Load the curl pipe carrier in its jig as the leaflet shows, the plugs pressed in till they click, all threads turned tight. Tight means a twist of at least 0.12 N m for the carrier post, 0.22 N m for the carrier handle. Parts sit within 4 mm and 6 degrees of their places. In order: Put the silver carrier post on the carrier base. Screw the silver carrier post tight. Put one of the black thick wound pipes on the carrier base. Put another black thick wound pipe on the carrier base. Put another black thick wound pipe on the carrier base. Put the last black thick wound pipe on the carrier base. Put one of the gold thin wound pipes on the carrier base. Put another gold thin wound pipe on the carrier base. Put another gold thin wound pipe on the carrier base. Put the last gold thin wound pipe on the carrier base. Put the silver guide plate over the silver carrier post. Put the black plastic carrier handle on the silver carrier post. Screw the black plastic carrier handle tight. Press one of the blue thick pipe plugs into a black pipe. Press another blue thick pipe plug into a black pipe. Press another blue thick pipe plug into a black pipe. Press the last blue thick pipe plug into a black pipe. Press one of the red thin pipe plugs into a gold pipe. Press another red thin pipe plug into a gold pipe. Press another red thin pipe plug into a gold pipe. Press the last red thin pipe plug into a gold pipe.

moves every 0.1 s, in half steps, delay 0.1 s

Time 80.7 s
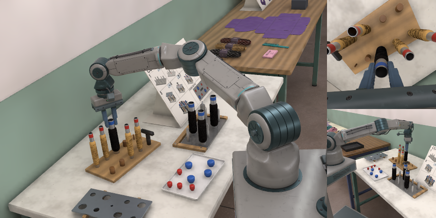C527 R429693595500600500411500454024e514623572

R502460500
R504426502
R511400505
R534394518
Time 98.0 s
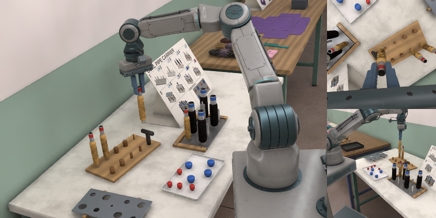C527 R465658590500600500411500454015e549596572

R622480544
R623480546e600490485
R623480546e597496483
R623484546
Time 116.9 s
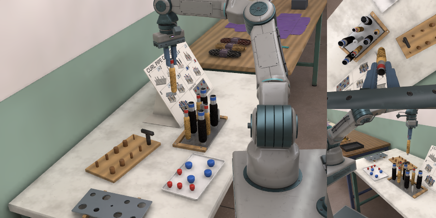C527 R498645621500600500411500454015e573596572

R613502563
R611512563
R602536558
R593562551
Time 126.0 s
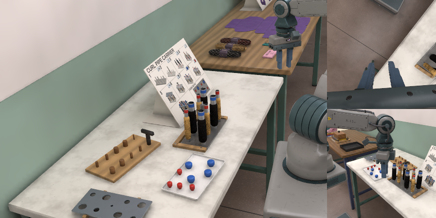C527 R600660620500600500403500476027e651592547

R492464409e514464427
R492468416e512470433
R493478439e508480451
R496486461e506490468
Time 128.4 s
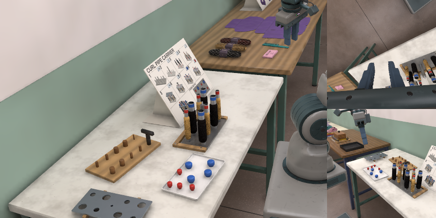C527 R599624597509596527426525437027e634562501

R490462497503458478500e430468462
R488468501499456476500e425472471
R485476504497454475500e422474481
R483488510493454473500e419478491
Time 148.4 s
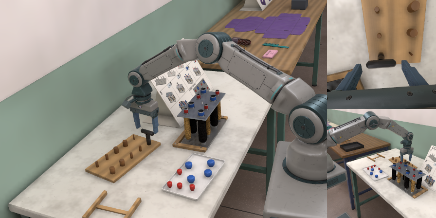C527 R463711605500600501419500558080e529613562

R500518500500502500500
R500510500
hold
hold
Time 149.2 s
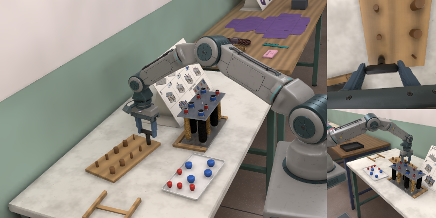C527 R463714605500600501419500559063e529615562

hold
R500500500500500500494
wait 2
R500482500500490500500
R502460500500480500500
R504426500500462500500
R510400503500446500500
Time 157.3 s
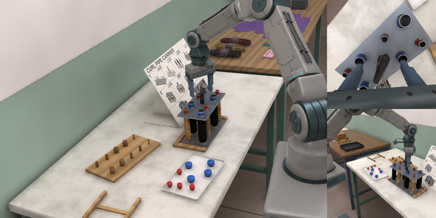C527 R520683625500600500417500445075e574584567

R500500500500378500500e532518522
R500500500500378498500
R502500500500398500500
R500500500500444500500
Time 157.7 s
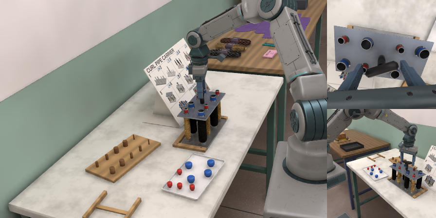C527 R520683625500600500498500400075e582588572

R500500500
hold
hold
R500500500500502500484
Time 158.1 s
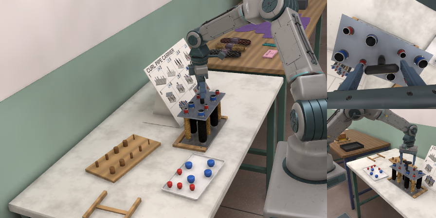C527 R520683625500600500505500400075e582589572

hold
R500500500500500500500
hold
R500500500500516500500
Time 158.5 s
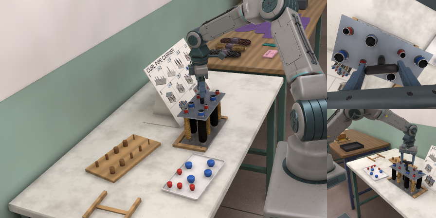C527 R520683625500600500505500400063e582589572

R500500500500558500494e491492493
R500500500500594500500
R500500500500608500500
R498500500500610500500
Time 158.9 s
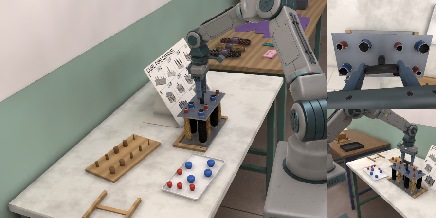C527 R520683625500600500458500409063e580587571

R498500500500610500500e476488483
R498500500500610500500
R498500498500610502500
R498500498500610500500
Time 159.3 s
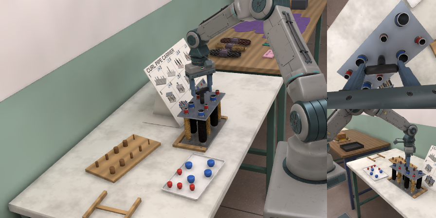C527 R520683625500600500402500479063e572583566

R498500500500610500500
R498500498500610502500e478492485
R498500498500610500500
R498500498500610500500
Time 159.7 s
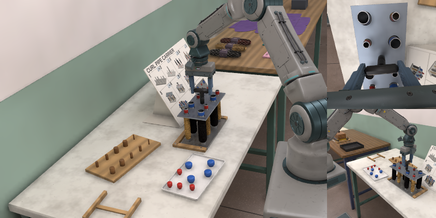C527 R520683625501600500418500557063e566582562

R498500498500610500500
R498500498500610500500
R498500498500610500500e477498487
R496500498500610500500
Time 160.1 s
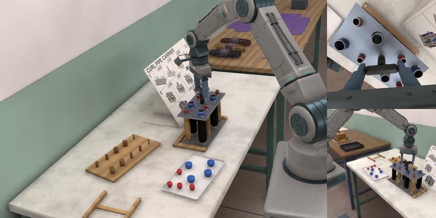C527 R521683625501600500476500597063e561581559

R496500498500610500500
R496500498500610500500
R496500498500610500500
R496500498500592500500
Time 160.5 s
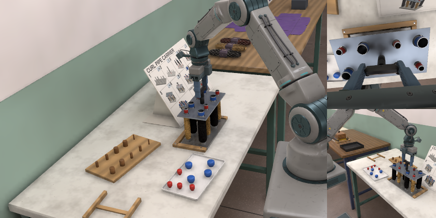C527 R521683625501600500563500577063e554581555

R496500498500550500500
hold
hold
R500500500500500500500
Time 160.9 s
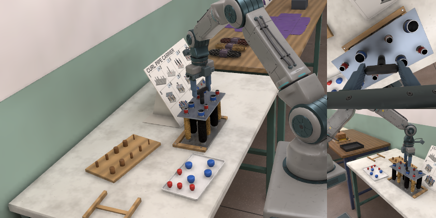C527 R521683625500600500579500561063e552581554

hold
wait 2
R498500498500498500512
hold
R500500500
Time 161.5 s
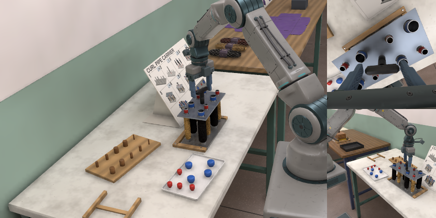C527 R520683625500600500579500561075e552581554

R500500500500468500500
R500500500500422500500
R500500500500390500500
R502500500500380500500
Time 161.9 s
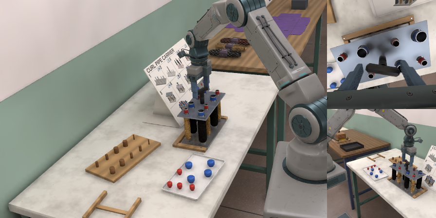C527 R520683625500600500541500591075e555581556

R502500500500380500500e536498518
R500498500500380500500
R500498500500380500500
R498500500500380500500
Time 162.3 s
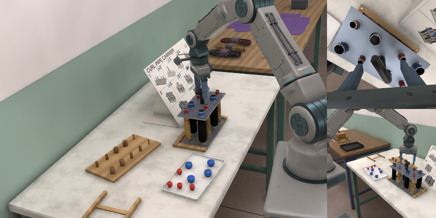C527 R520682625501600500454500589075e562581560

R500500500500380500500e534506520
R502500500500380500500
R502500500500380500500
R500500500500380500500
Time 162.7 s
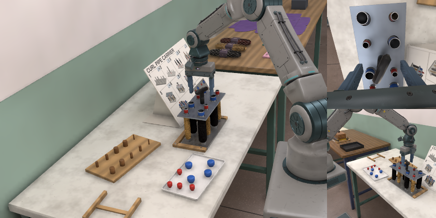C527 R520683625500600501402500520075e568582563

R500500500500380500500e534510522
R500500500500380500500
R500500500500380500500
R500500500500380498500
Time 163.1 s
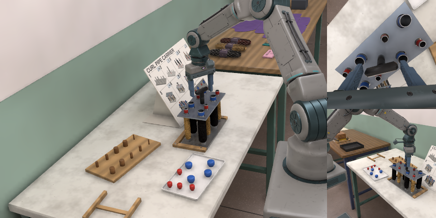C527 R520683625500600500417500444075e574583567

R502500500500380498500e532518522
R502500500500380500500
R502500500500380500500
R500500500500380500500
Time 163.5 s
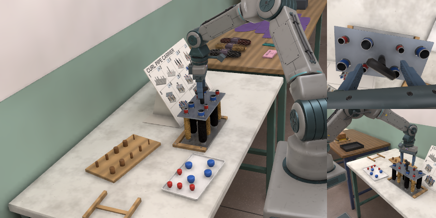C527 R520682625500600500491500400075e580587571

R498500500500380500500e530526522
R500500500500380500500
R502500500500380500500
R500500500500380500500e524528521
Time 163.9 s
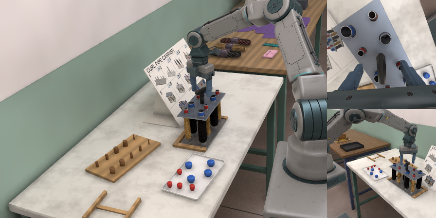C527 R520682625500600500580500440075e588593576

R500500500500380500500
R502500500500380500500
R502500500500380498500e522530519
R500502500500380498500
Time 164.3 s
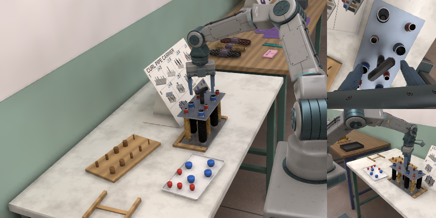C527 R520682625500600500599500514075e591597579

R500502500500410500500
R498500498500458500500
hold
hold
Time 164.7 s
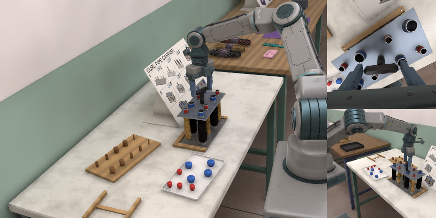C527 R520683625501600500579500561075e594602582

R502500502500502500484
hold
hold
hold
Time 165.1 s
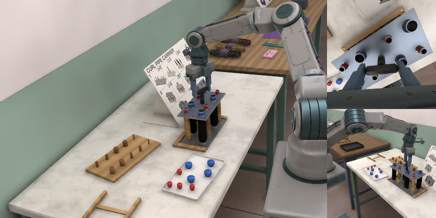C527 R520683625501600500579500561063e594602582

hold
R500500500500528500494
R500500500500574500500
R500500500500604502500e487480488
R500500500500610502500
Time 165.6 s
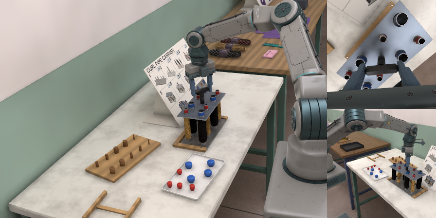C527 R520683625500600500598500519063e592599580

R500500500500612502500
R498500500500612500500e482476484
R498500500502612500500
R500500500502612502500
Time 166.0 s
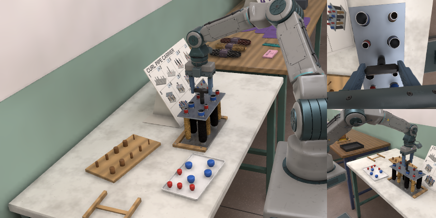C527 R520683625500600499586499449063e589595577

R500500500502612500500
R498498500502612500500e478478481
R500498500502612500500
R498498500502612500500
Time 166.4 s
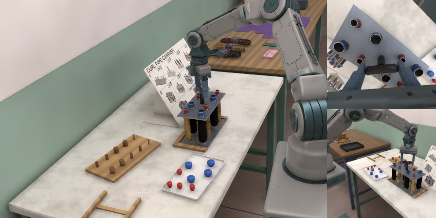C527 R520683625500600499520499402063e584590574

R498498500502614500500
R498498500502612500500
R498498500502612500500e474484483
R498498500500612498500
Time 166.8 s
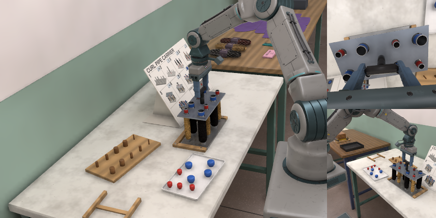C527 R520683625499600500432499426063e576585568

R498498500500612498500
R498498500500612498500
R498498500500612498500
R498498498500612498500e474492483
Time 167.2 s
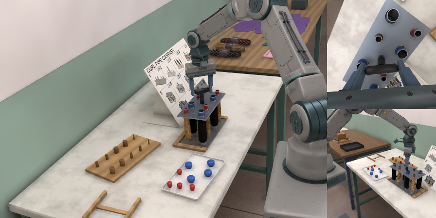C527 R520683625500600500400500501063e570582564

R498498498500612500500
R498498498498612500500
R498498498498612500500
R498498498498612500500
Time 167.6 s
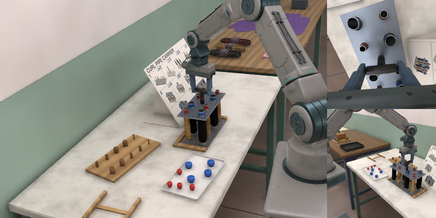C527 R520683625500600501434499575063e564581561

R496498498498612500500
R496498498498612500500e475500489
R496498498498612500500
R496498498498612502500
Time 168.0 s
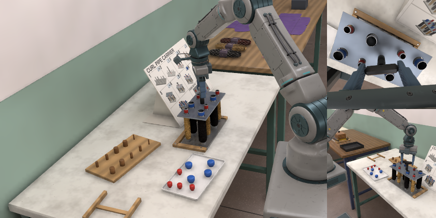C527 R521683625501600501511499599063e558581557

R496498496498612502500
R496500496498612502500
R496498498498582502500
R496498498498538502500
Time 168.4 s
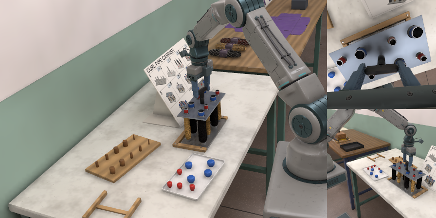C527 R521683625501600501573499568063e552581555

hold
hold
R496498498498498502512
hold
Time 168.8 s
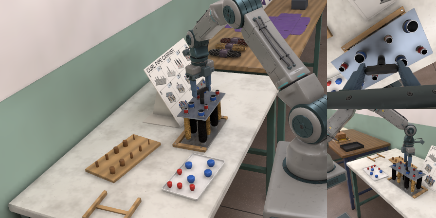C527 R521683625501600501579499561063e551581554

hold
hold
R502502500500488500500
R502502500500446500500e523498511
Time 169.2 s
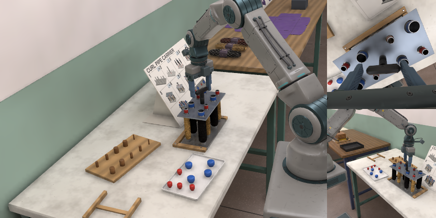C527 R520682625501600500577500564075e551581554

R502500500500404500500
R504498500500384500500
R500500500500380500500
R498500500500378500500
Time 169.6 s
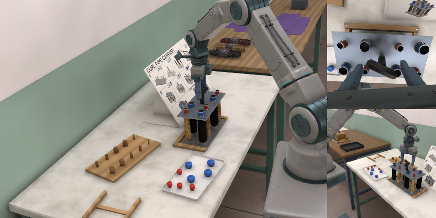C527 R520682625501600500509500600075e557581557

R500500500500378500500e536500520
R500500498500380500500
R500500500500380500500
R500500500498380500500
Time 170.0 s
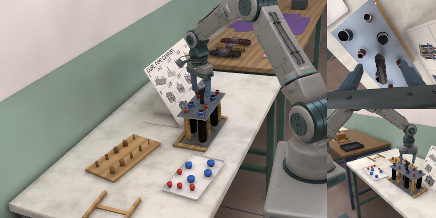C527 R520683625500600501427500568075e564581561

R500500500498380500500
R502500500500380500500e536508520
R500500500500380500500
R500500500500380500500
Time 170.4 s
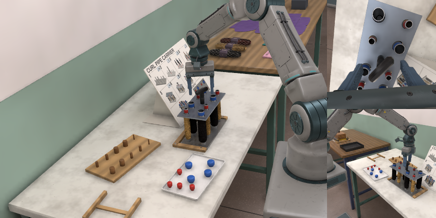C527 R520683625500600500401500486075e571583565

R500500500500380500500
R502500500500380500500e534514520
R502500500500380500500
R500500500500380500500
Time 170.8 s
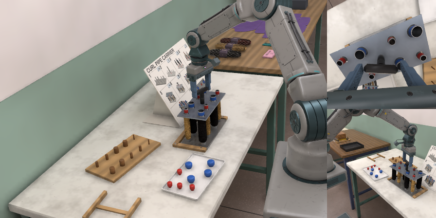C527 R520683625500600500440500420075e576585568

R498498500500380500500e532520520
R500500500500380500500
R502500500500380500500
R500500500500380500500
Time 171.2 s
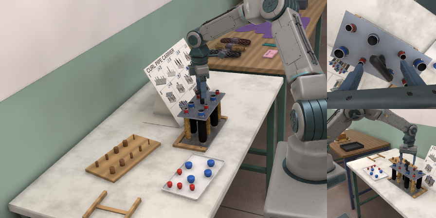C527 R520683625500600500525500403075e583589573

R500500500500380500500e528526521
R502502500500380500500
R502500500500380500500
R500500498500380500500e524530519
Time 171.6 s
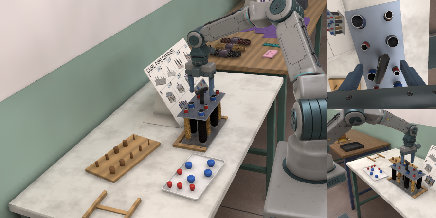C527 R520683625500600499595500470075e590595578

R500500500500380500500
R500500502500380500500
R500500500500392500500e516526516
R500500498500434500500
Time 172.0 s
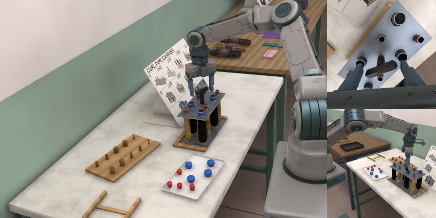C527 R520682625500600500589500545075e593600580

hold
R500500500
R500500500500500500500
R500500500
hold
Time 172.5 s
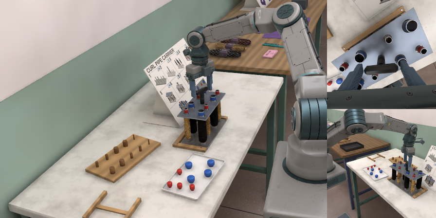C527 R520683625500600500579500561075e594602582

R500500500500500500484
R500500500
hold
hold
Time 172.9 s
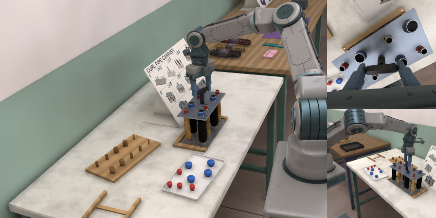C527 R520683625500600500579500561063e594602582

R500500500500512500494
R500500500500552500500
R500500500500590500500e487480488
R500500500500608500500
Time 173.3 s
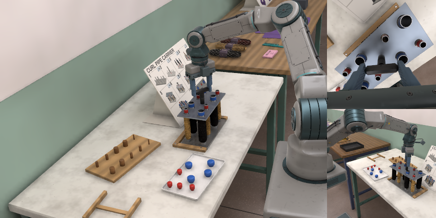C527 R520683625500600500595500530063e593600580

R500500500500612500500
R500500500500612500500e482476484
R500500500500612500500
R500500500500614500500
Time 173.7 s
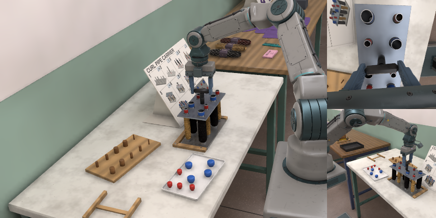C527 R520683625500600499591500459063e590596578

R498500500500614500500
R500500500500612500500e478478483
R500500500500612500500
R498500500500612500500
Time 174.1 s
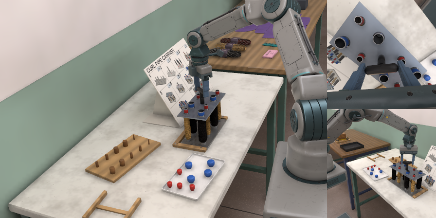C527 R520683625499600500519500402063e583589573

R498500500500612500500e476482483
R498500500500612500500
R498500500500612500500
R498500500500612500500
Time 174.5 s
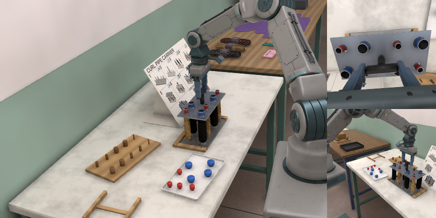C527 R520683625500600500449500414063e579586570

R498500500500612500500e474488483
R498500500500612500500
R498500498500612500500
R498500498500612500500
